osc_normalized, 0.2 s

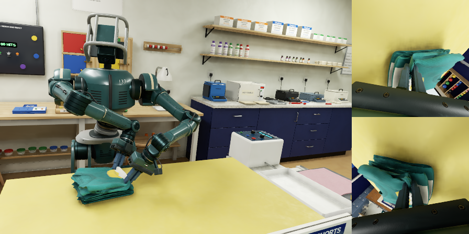R 336 7 861, 48 -41 -77, -16 83 -54, 8. L 467 34 862, -18 -55 -82, 14 -84 53, 7. Base. Camera 1392 -171 1368, -90 38 -23, 37 93 8

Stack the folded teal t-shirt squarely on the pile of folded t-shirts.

[-0.005, 0.030, 0.004, 0.000, 0.000, 0.000, 0.87, -0.007, 0.030, 0.002, 0.000, 0.000, 0.000, 0.89, 0.000, 0.000, 0.000]
